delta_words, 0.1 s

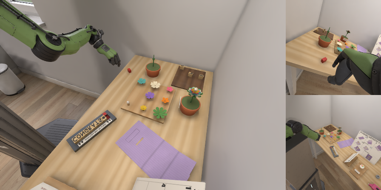R -177 500 725, 15 99 8, 83 -8 -56, 20, tips 15 23 124, 15 71 125, 6 43 74, -10 40 66. Base. Camera 565, 0 74 67, 100 1 0

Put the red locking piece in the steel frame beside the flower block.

R right 19 down 6 away 2 tipaway 3 cw 5 tipright 1 close 1t500500500i500499500m500500500r500500499 B500500500
